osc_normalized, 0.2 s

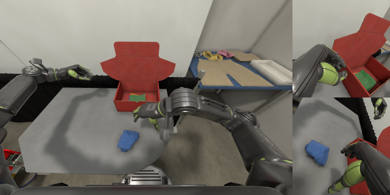R 310 0 951, 2 1 -100, 40 92 2, 94, tips 15 -8 124, 21 101 125, 4 101 125, -13 101 122, -28 101 104. L 566 328 1017, -8 -84 -54, -96 21 -17, 6, tips 15 -37 124, 21 -58 125, 4 -59 125, -12 -59 121, -28 -61 109. Base. Head 0 48. Camera 101 2 1360, 67 0 -74, 0 -100 0

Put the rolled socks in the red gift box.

[-0.027, 0.084, -0.027, -0.002, 0.003, 0.061, -1.00, 0.000, -0.007, -0.001, 0.003, 0.008, 0.000, 0.000, 0.010, 0.000, 0.000, 0.009, 0.000, 0.000, 0.006, -0.003, 0.044, 0.042, -0.006, -0.110, 0.064, 0.129, 0.90, 0.000, -0.006, 0.002, 0.000, 0.000, 0.000, 0.000, 0.009, 0.002, 0.000, 0.000, 0.000, 0.000, 0.000, 0.000, 0.000, 0.000, 0.000, 0.000, 0.000]
